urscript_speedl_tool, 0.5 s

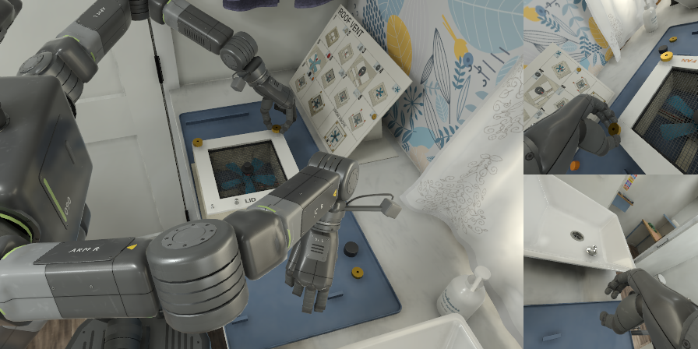R 109 679 341, 0 100 0, -27 0 -96, 32, tips 15 23 124, 24 70 126, 6 70 125, -10 40 66, -21 39 59. L 53 708 826, -1 100 -5, -99 0 17, 17, tips 14 -29 125, 23 -62 125, 6 -59 126, -10 -43 56, -22 -42 51. Base. Camera 822, 1 74 68, 100 -2 0

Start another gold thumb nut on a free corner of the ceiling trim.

speedl(in_tool([0.000, -0.001, 0.000, 0.00, 0.00, 0.00]), a=5) # right
rq_move(170) # right
set_thumb([0.000, 0.000, 0.000]) # right
set_index([0.000, 0.000, 0.000]) # right
set_middle([0.000, 0.000, 0.000]) # right
set_ring([0.000, 0.000, 0.000]) # right
set_little([0.000, 0.000, 0.000]) # right
speedl(in_tool([0.003, -0.002, 0.001, -0.07, 0.00, 1.41]), a=5) # left
rq_move(251) # left
set_thumb([0.001, -0.003, -0.002]) # left
set_index([0.000, 0.000, 0.000]) # left
set_middle([0.001, 0.001, -0.002]) # left
set_ring([0.000, 0.000, 0.000]) # left
set_little([0.000, 0.000, 0.000]) # left
set_base([0.000, 0.000, 0.000])
